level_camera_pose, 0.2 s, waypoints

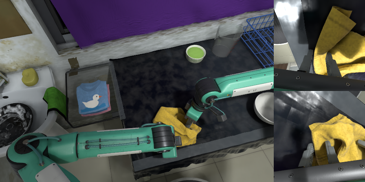R 191 764 306, -13 98 -17, -61 -21 -77, 29. L 107 764 210, 30 94 17, -4 -16 99, 32. Base. Camera 1536, -5 85 53, 100 6 0
R548691327487598483439479423029 L527691303530594517496484599032 B500500500

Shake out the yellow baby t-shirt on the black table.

R548691327488598483439479424021 L527692303530594518496483598024
